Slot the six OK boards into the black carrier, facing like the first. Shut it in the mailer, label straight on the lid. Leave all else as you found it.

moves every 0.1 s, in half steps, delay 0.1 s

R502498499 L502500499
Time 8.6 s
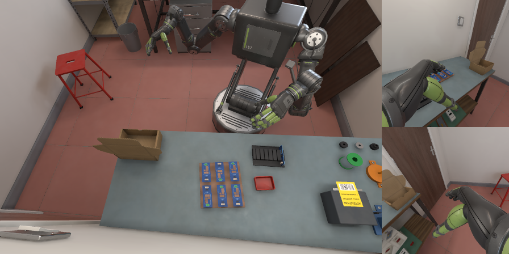C562 R441665452503561421401491489096t515488623i521606624m504606625r487607622l472604602e484708515 L549659349426567505534532588096t515512623i521394624m504394625r487393622l472396602e620706383

R502494499 L502496499
R502484499e500486500 L502484499e500486500
R502470499e503472500 L502470499e501470502
R502458499e500460500 L502458499e500460500
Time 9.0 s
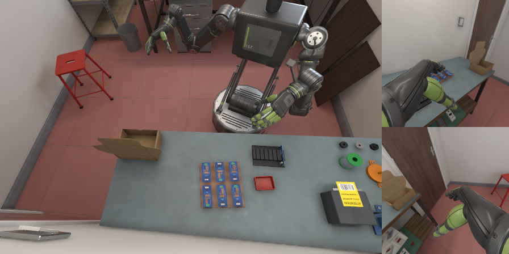C562 R441662452503561421401491489096t515488623i521606624m504606625r487607622l472604602e484707515 L549657349426567505534532588096t515512623i521394624m504394625r487393622l472396602e620704382

R502448499e493454500 L502452499e497454495
R502446499e490450500 L502448499e497452492
R503454500e496456501 L503456500e500458497
R503458500e500460500 L503458500e500460500
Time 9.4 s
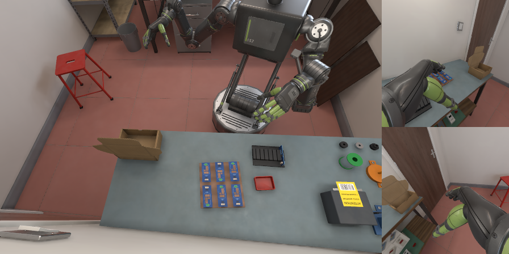C562 R441652452503561421401491489096t515488623i521606624m504606625r487607622l472604602e482697515 L549646349426567505534532588096t515512623i521394624m504394625r487393622l472396602e620694381

R502460499e503462500 L502460499e500462503
R502460499e503462500 L502460499e501462502
R502458499e500460500 L502460499e500460500
R503458500e500460500 L503460500e500460500
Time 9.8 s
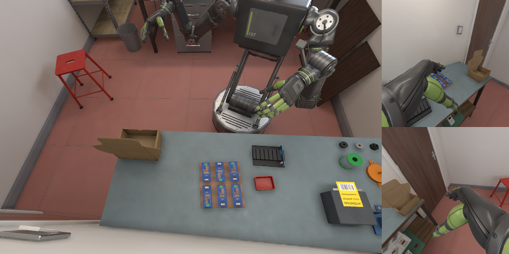C562 R441643452503561421401491489096t515488623i521606624m504606625r487607622l472604602e482688515 L549638349426567505534532588096t515512623i521394624m504394625r487393622l472396602e620685381

R503458500e500460500 L503458500e500460500
R503460498e502462499 L503460500e501462502
R503464498e507466500 L502466499e502466506
R503474500e514474500 L502476499e505474511
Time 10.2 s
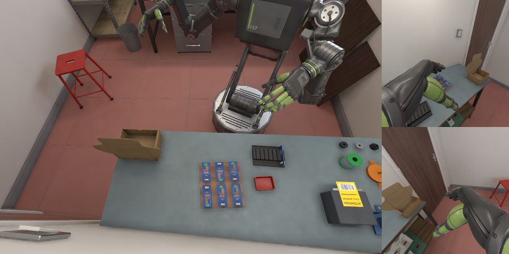C562 R441635451503561421401491489096t515488623i521606624m504606625r487607622l472604602e482679515 L549629349426567505534532588096t515512623i521394624m504394625r487393622l472396602e620677381

R503488500
L504498499
hold
hold
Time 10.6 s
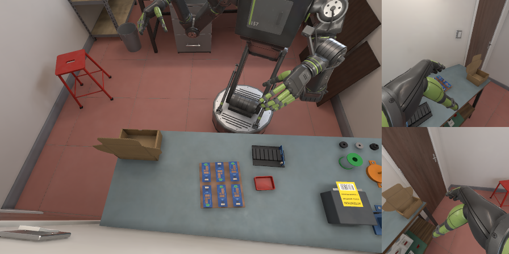C562 R441633451503561421401492489096t515488623i521606624m504606625r487607622l472604602e484676515 L549627349426567505534532588096t515512623i521394624m504394625r487393622l472396602e621673383

hold
hold
B506497500
B515491500
B526485500
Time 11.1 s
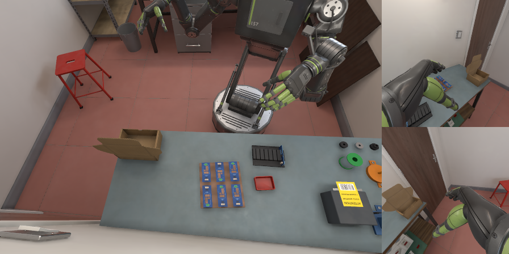C562 R441632451503561420401491489096t515488623i521606624m504606625r487607622l472604602e483676515 L549627349426567505534532588096t515512623i521394624m504394625r487393622l472396602e620673382

B535480500
B543475500
R496500498 B549471500
B554469500
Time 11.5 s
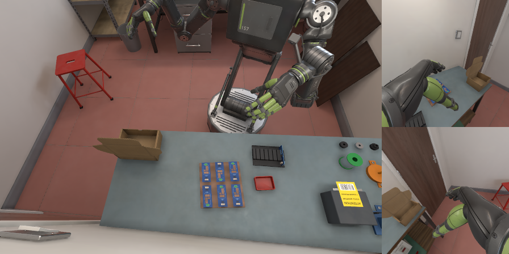C562 R426632442503561421401491489096t515488623i521606624m504606625r487607622l472604602e469675506 L534627340426567505534532588096t515512623i521394624m504394625r487393622l472396602e606673373

B555469500
B554469500
B551470500
B548472500
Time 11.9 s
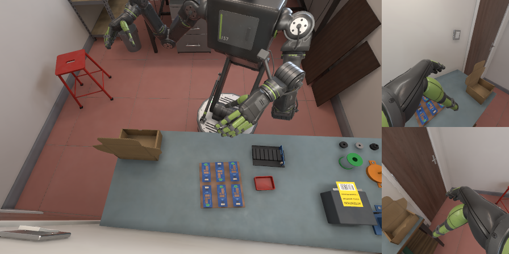C562 R402633427503561421401492489096t515488623i521606624m504606625r487607622l472604602e445675491 L510627325426567505534532588096t515512623i521394624m504394625r487393622l472396602e582673359

B541477500
B532482500
B523487500
B513493500
